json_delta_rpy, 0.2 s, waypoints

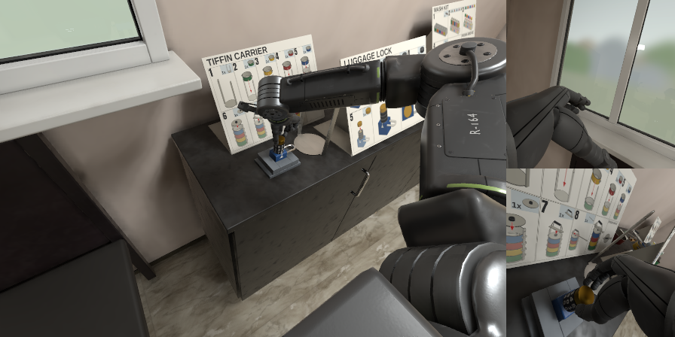R 528 -387 106, 0 0 -100, 50 -87 0, 29, tips 13 19 105, 21 59 105, 5 62 105, -9 35 47, -18 35 43. L 339 359 528, 80 -39 -46, -57 -75 -34, 81, tips 13 10 103, 18 -89 104, 3 -89 105, -11 -90 102, -24 -88 86. Base. Head -32 46. Camera 120 -42 525, 59 -37 -72, -53 -85 0

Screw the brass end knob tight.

{"right": {"position": {"x": -0.4, "y": -0.2, "z": -0.3}, "rotation": {"roll": 0.0, "pitch": 0.1, "yaw": 0.0}, "grip": 0.52, "thumb": {"thumb_x": 0.0, "thumb_y": -6.0, "thumb_z": 0.0}, "index": {"index_x": -1.0, "index_y": 9.0, "index_z": 0.0}, "middle": {"middle_x": 0.0, "middle_y": 4.0, "middle_z": 0.0}, "ring": {"ring_x": 0.0, "ring_y": -1.0, "ring_z": 5.0}, "little": {"little_x": 0.1, "little_y": -1.0, "little_z": 2.8}}, "left": {"position": {"x": -0.1, "y": -0.1, "z": 0.1}}, "head": {"pan": 0.1, "tilt": 0.0}}
